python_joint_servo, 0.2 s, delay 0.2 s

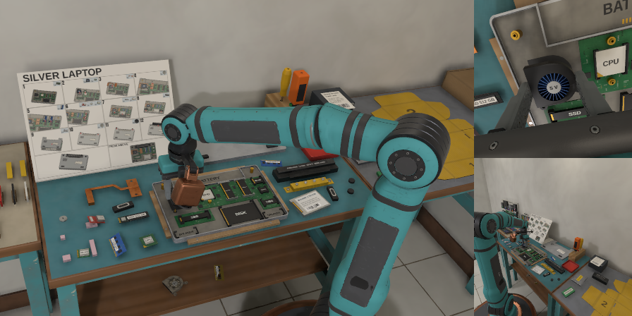R joints -31 -6 118 0 68 -141, 495 263 48, -1 0 -100, -14 -99 0, 56. Camera -431 733 994, 65 -45 -62, -50 -86 11
arm.servo_j([-0.543, -0.109, 2.062, 0.003, 1.191, -2.463])
arm.gripper.move(0.056)

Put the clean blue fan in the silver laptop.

arm.servo_j([-0.543, -0.095, 2.090, 0.003, 1.149, -2.462])
arm.gripper.move(0.042)
